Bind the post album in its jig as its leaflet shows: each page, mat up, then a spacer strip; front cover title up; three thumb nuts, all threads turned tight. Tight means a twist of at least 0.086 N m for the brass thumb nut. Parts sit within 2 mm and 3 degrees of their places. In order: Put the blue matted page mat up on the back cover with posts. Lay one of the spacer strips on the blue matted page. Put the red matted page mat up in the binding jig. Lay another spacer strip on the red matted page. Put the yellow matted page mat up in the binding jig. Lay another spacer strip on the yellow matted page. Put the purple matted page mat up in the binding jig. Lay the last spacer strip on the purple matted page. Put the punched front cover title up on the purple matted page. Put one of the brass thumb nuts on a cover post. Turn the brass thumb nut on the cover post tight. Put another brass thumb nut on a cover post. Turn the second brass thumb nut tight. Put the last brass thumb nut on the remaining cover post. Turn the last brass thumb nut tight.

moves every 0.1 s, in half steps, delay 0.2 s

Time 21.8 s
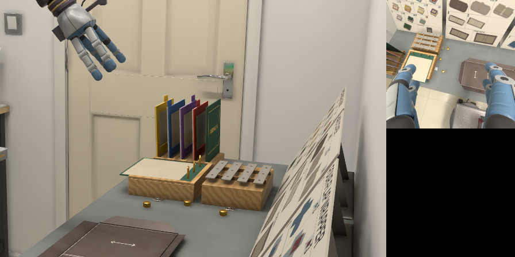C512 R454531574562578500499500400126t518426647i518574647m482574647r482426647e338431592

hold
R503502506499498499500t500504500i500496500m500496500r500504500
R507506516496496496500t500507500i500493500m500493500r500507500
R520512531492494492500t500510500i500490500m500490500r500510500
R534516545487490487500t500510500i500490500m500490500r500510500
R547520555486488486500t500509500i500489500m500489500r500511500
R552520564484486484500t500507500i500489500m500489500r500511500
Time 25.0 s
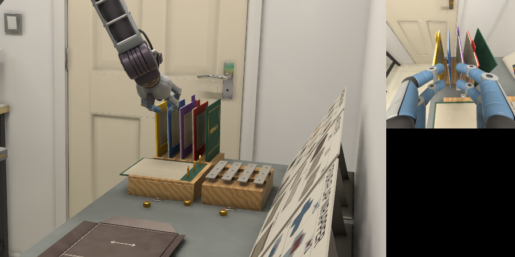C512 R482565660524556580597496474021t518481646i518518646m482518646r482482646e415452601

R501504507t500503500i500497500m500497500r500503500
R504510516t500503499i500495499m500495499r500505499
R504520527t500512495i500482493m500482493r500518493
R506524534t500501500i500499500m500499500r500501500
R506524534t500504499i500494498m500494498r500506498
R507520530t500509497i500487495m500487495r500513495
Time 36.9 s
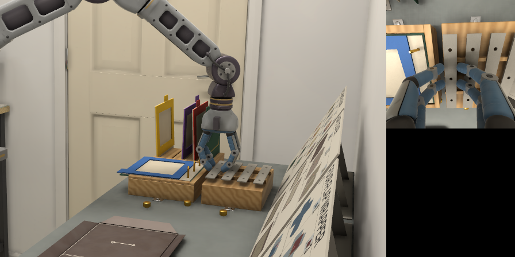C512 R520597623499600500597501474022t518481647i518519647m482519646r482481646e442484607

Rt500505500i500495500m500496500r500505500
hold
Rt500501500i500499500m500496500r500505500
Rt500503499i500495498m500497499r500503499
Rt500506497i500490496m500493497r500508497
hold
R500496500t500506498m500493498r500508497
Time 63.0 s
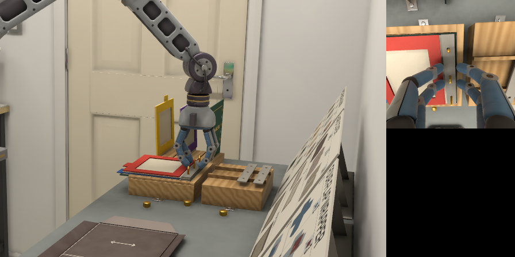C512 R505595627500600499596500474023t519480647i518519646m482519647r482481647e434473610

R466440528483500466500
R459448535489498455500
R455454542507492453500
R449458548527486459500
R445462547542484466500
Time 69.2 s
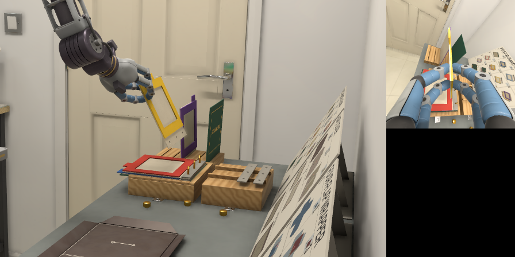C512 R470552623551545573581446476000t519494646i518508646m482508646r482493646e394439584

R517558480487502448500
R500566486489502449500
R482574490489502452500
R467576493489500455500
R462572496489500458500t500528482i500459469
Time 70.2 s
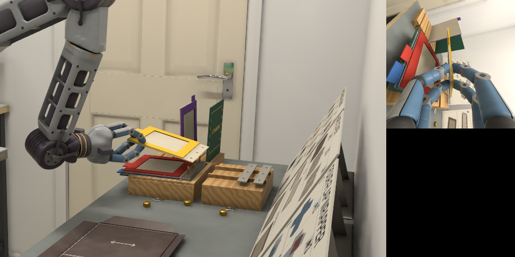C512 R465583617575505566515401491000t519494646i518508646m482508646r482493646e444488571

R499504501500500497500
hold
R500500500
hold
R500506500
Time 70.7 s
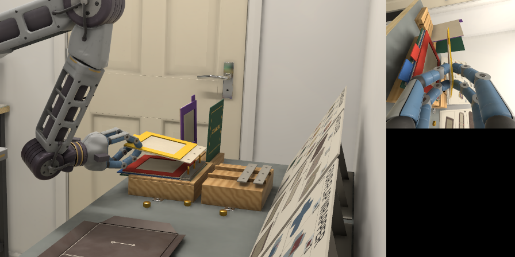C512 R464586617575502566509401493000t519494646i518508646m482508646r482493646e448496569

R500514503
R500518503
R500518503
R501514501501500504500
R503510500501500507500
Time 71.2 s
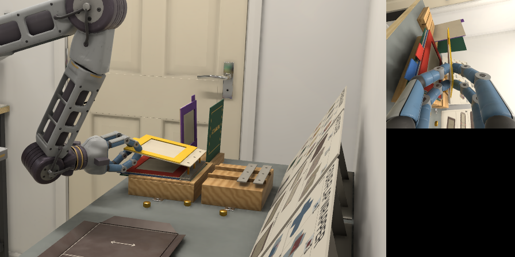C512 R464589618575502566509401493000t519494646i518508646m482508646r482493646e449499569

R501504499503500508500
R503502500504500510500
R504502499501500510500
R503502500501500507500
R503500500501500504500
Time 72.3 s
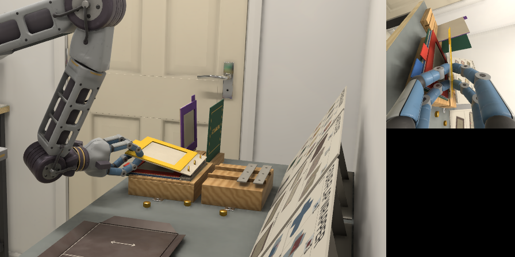C512 R465591617574508566519402490000t519494646i518508646m482508646r482494646e449498569

R507502507472490511500i500501500m500501500r500499500
R507504510462484516500
R506504506458480517500t500500499m500501500r500501499
R501504496458480517500i500500499m500501500r500501499
R497502480465484513500t500496500i500504500m500505500r500497499
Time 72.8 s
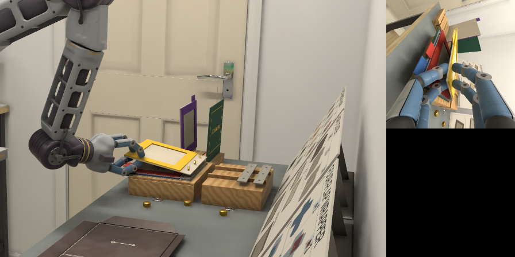C512 R465592619568526568526404510003t519491646i518510646m482510646r482490647e443484572

R494500469476488510500t500495500i500505500m500506500r500495500
R496496462486494506500t500494500i500505500m500504500r500495499
R500492460490502504500t500497500i500502500r500497500
R516482465484510507500
R537472472476516510500r500500501
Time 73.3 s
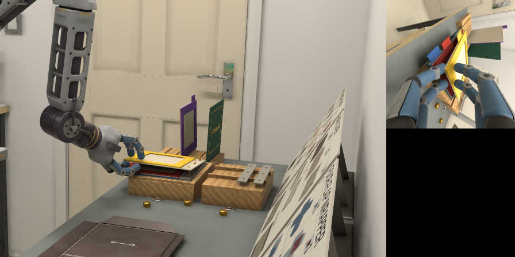C512 R464594614556550566533413538012t519486646i518514646m482514646r482487646e431468571

R562466483470526513500
R582464494467536518500t500501500
R593466511467536521500
R598470521469532523500
R592480527467524524500
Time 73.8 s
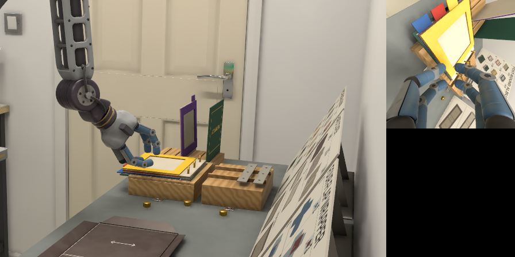C512 R476587605560569542550428548015t519484646i518515646m482515646r482485647e417453582

R588484526465516524500
R586488524462510524500
R583490521462510524500
R582494520470520524500
R581500516480532523500
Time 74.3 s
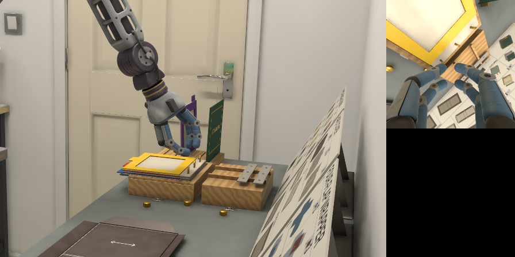C512 R498583609550586509571454554014t519485646i518515646m482515646r482485647e416452599

R575506516494542520500
R569510516506550517500
R566512516513552516500
R566512513516552516500
R562512511518550513500
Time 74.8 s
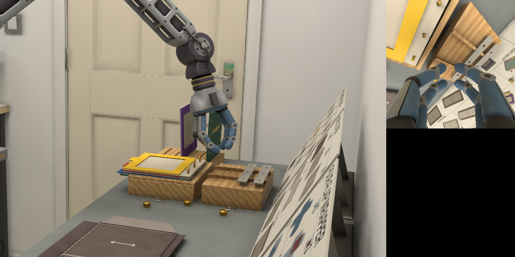C512 R521583614525595483593481532014t519485646i518515646m482515646r482485647e431468608

R557516509521546513500
R547518507521538513500
R537522506518532513500
R523520503514522511500
R511516500510514507500
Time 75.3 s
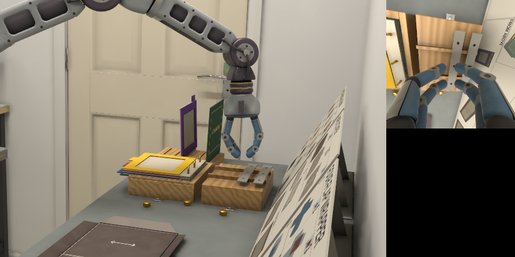C512 R536587617506600493599493487014t519485646i518515646m482515646r482485647e446490606

R504506501
hold
hold
hold
R500506500t500497500i500502500m500502500r500497500
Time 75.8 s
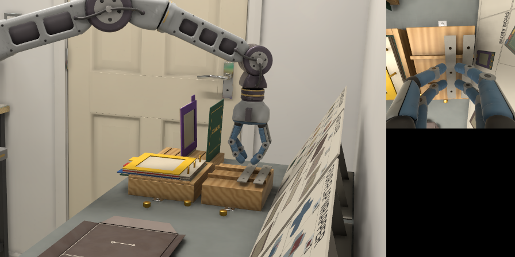C512 R539590618500600500597500474014t519485646i518515646m482515646r482485647e450500604

R501512499t500496500i500504500m500504500r500496500
R501518499r500496500
R500522500
R500524500501500501500
R500522500
R499516499
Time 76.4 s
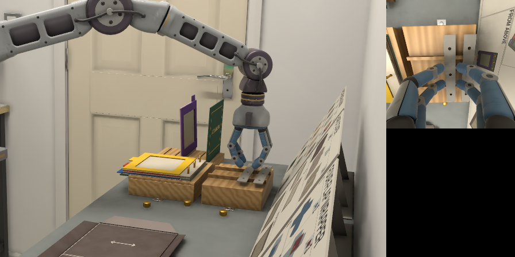C512 R539593618500600500597500475021t519481646i518519646m482519646r482481647e451502604

R500508500
R501504499
R500502500
hold
hold
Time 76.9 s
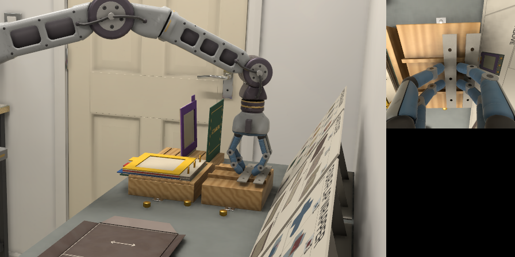C512 R539597618499600500597501475022t519481646i518519646m482519646r482481647e452504604

hold
Rt500502500i500497500m500497500r500504500
Rt500504500i500496500m500495500r500505500
Rr500505500
Rt500499500i500499500m500499500r500502499
Rt500502499i500495498m500494498r500507497
Rt500504498i500492497m500491496r500510496
R500498500
R500494500t500504499
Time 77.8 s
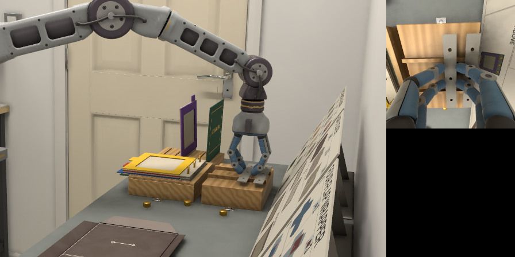C512 R539597618499600500597501475018t519483646i518517646m482517647r482483647e452504604

R493484501t500503499i500494498m500493498r500508497
R484468504i500494498m500492498r500510497
R469466508501500504500t500504499i500492497m500491497r500511496
R452478514501500510500m500490496r500512495
R438488517503500511500i500491497
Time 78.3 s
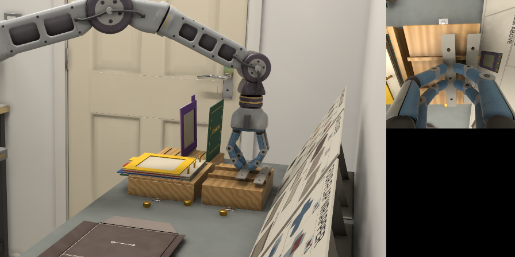C512 R538593618499600500597501475009t519487645i518512645m482513645r482486646e450500604

R432496520503500514500t500504498
R431500518504500516500
R434502518504500516500
R443498514503500514500
R458502511503500511500
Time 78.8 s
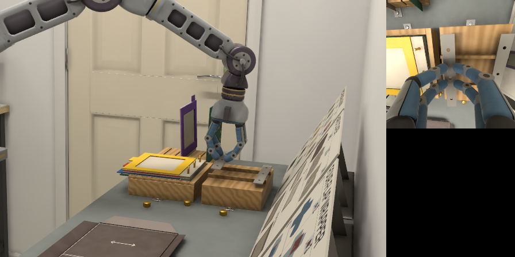C512 R521590623489599503596512475009t519487645i518512645m482513646r482486646e445488606

R476500507501500507500
R492500503
hold
hold
R500500500
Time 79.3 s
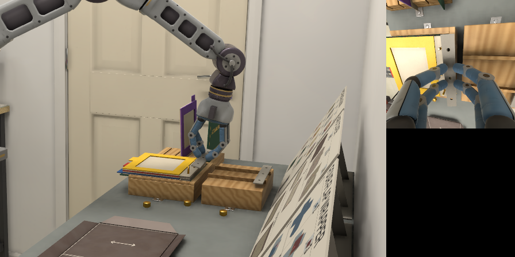C512 R511590625481598505595520475009t519487645i518512645m482513646r482486646e442484607

R497500500
R493500501500502500500
R490502504
R489502503
R489500503
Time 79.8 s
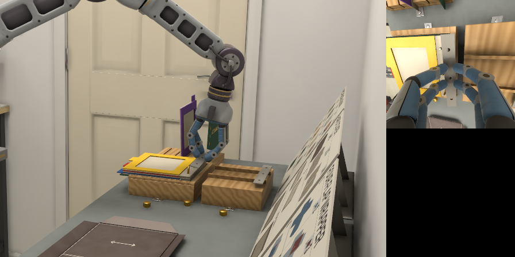C512 R510590625481598505595520474009t519487645i518512645m482513646r482486646e442483607

R489500503499502501500
R490502504
R490502504
R489500503
R490502501
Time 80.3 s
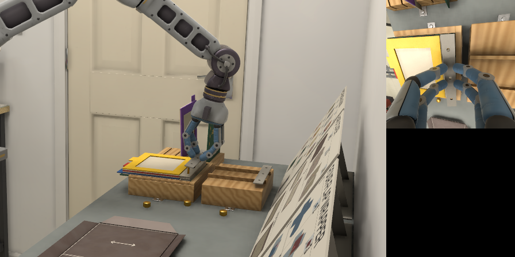C512 R507591626480598504594520473009t519487645i518512645m482513646r482486646e441481607

R496504501
R500506500
R500506500
R500508500
R500510500
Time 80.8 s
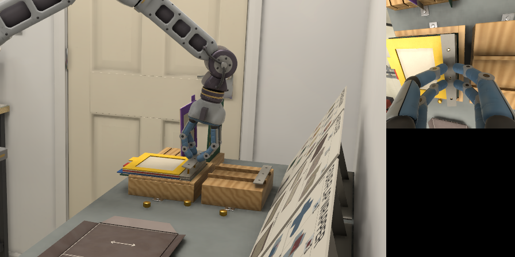C512 R506592627480598504594520473009t519487645i518512645m482513646r482486646e440480608

R501510499
R501508499
R500506500499502499500
R499504501499502493500
R497504500496500487500
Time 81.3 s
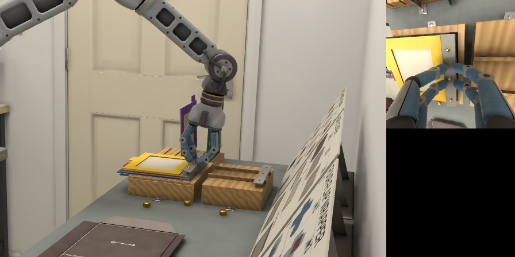C512 R506594627480598504594521473009t519487645i518512645m482513646r482486646e441482608

R496506501496500484500
R496506501494500483500
R496504501496500482500
R496506501496500484500
R497502500497500492500
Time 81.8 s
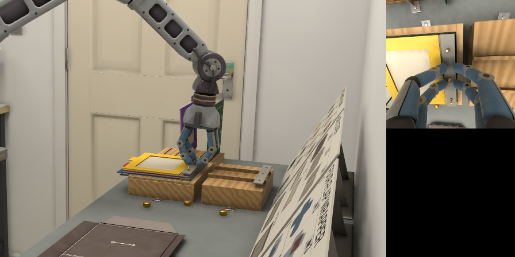C512 R505596627493600501596507472009t519487645i518512645m482513646r482486646e438477609

R499502501
hold
R500500500
Ri500492496m500491496r500512495
Rt500501499i500497498m500496498r500507497
Rt500496501i500504500m500503500r500499499
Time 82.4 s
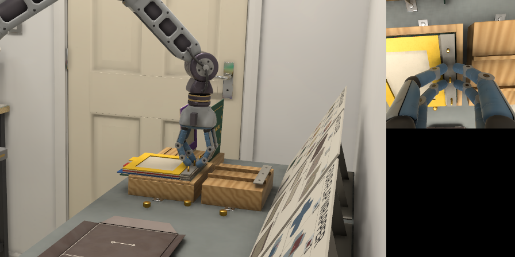C512 R505596627498600499596501472009t519487645i518512645m482513646r482486646e435474610

Rt500494502i500507502m500506501r500496501
Rt500494502i500508502m500507501r500495501
Ri500505501m500505501
R500498500
R500492500
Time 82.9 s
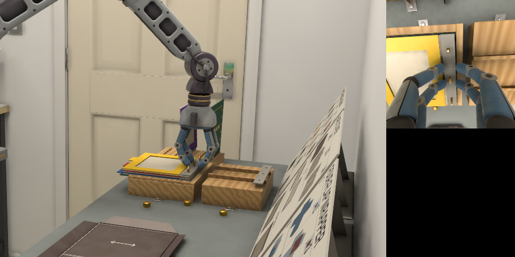C512 R505596627498600499596502472021t519482647i518518647m482518646r482482647e435474610

R499480501499500499500
R499462504494500494500m500499500
R494448508490500487500
R487442516482502476500
R483442523480500463500
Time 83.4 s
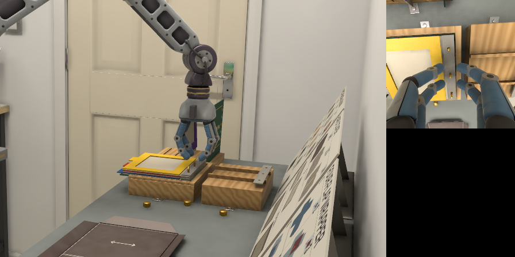C512 R505592627500600497596499472022t519481647i518519646m482519646r482481647e433471610

R482450530487498453500
R480456534503494449500
R476460541526488455500
R473462538540486466500m500501500
R476468532542486475500
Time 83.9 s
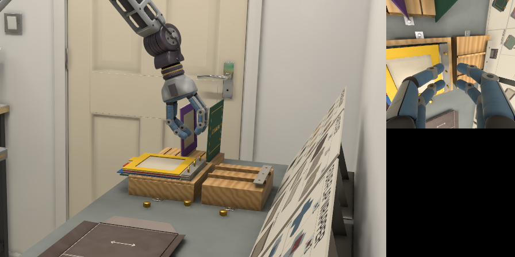C512 R501576635539592491588460475023t519481647i518519646m482518646r482481647e416456615

R482472527544486479500
R484474527548486483500
R486480534557486486500
R489486542561484496500
R494494545561480510500
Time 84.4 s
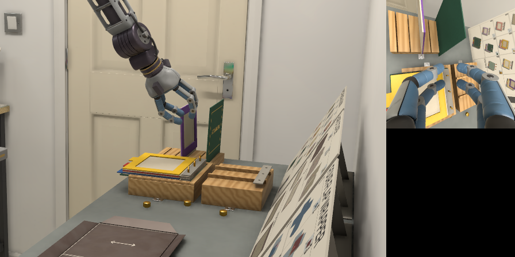C512 R496568645556576533582454467023t519481647i518519646m482519646r482481647e405446607

R493504547554476523500
R491508542544474533500
R493510533531476531500
R497510520518482524500
R500506511508488514500
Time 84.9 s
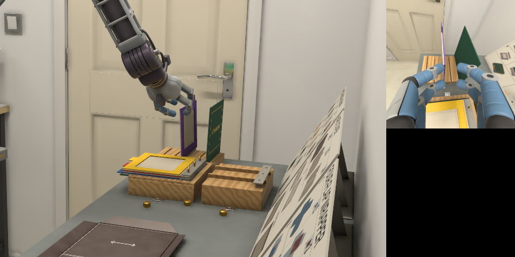C512 R492566659534557574594485468023t519481647i518519646m482519646r482481647e416453602

hold
R501500499501500501500
R501500499
hold
hold
